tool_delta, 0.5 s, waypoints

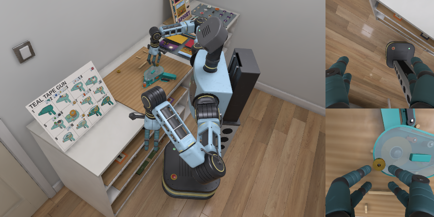R -4 988 1312, 0 100 0, -49 0 -87, 30, tips 18 -23 131, 19 23 131, -19 24 131, -19 -24 131. L 1 789 553, 0 100 0, 4 0 100, 112, tips 19 66 131, 19 -66 131, -19 -66 131, -19 66 131. Base. Camera 1064, 4 75 66, 100 -6 0

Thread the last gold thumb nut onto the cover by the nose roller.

R465528485500500411502t500499500i500500500m500500500r500500500 L500500500500500500500 B500500500
